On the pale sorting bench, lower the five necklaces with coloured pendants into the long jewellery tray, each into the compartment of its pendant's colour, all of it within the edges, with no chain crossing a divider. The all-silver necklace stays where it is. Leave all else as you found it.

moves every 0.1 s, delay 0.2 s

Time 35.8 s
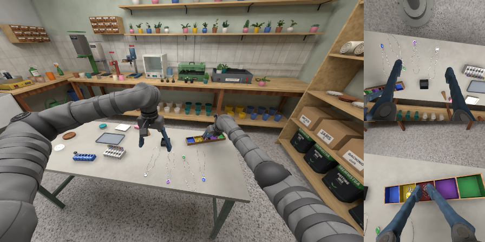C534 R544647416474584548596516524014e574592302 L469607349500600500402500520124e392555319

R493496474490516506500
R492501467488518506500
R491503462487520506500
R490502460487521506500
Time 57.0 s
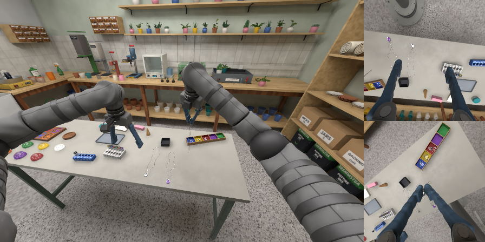C534 R515591382501596527586513451003e566566310 L434607354500600500402500520124e372557301

R554501536507483493500
R555500537507483493500
R555500537507483493500
R555500537507483492500
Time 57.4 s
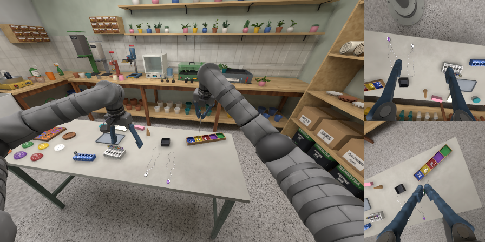C534 R532591393502594534594509469003e572568309 L434607354500600500402500520124e372557301

R555499537507483492500
R555499537507483492500
R554499537507484492500
R551499535507484491500
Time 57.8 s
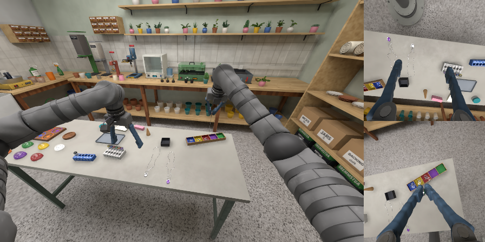C534 R549591405503592540599503487003e577565308 L434607354500600500402500520124e372557301

R546499532507484491500
R539499527507485492500
R533499523506487493500
R525499518505491494500
